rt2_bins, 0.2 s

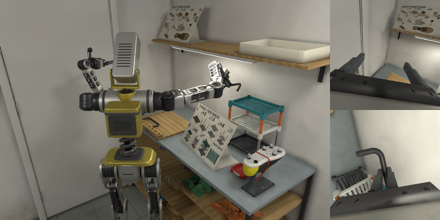R 518 -645 378, 33 -60 -73, 57 -49 67, 14. L 491 220 575, 90 -43 -7, -43 -90 -7, 110. Base. Camera -1224 -275 914, 92 5 -38, 4 -100 -3

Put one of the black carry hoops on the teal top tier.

0 108 103 137 121 118 101 255 128 128 128 128 128 128 0 128 128 128
